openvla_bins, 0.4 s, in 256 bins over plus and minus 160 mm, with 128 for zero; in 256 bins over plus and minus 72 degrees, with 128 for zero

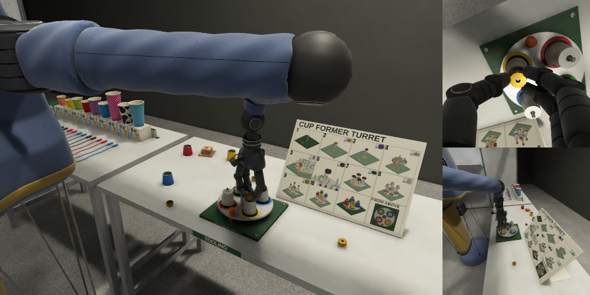R 101 156 1089, 2 92 40, -52 -34 79, 17, tips 0 -20 176, 15 19 178, -15 20 178. Base. Camera 710, -2 -91 -40

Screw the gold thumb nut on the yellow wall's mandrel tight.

126 128 127 129 195 158 3 128 128 128 128 128 128 128 128 128 128 128 128
